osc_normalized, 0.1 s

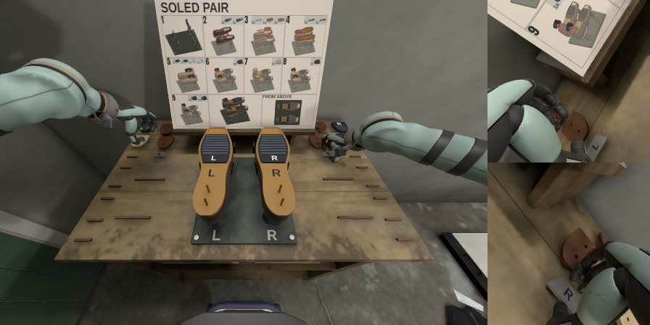R 620 -287 6, 0 0 -100, 99 14 0, 18, tips 13 18 90, 14 61 91, 5 37 62. L 586 270 116, -1 0 -100, -96 29 1, 18, tips 14 -18 90, 14 -61 92, 5 -37 63. Base. Head 0 33. Camera 236 1 420, 64 0 -76, 0 -100 0

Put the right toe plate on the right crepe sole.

[0.000, 0.000, 0.000, 0.000, 0.000, 0.000, 0.55, 0.000, 0.000, 0.000, 0.000, 0.000, 0.000, 0.000, 0.000, 0.000, 0.052, 0.032, -0.059, -0.003, 0.002, 0.098, 0.56, 0.000, 0.000, 0.000, 0.000, 0.000, 0.000, 0.000, 0.000, 0.000, 0.000, 0.000, 0.000, 0.000, 0.000]
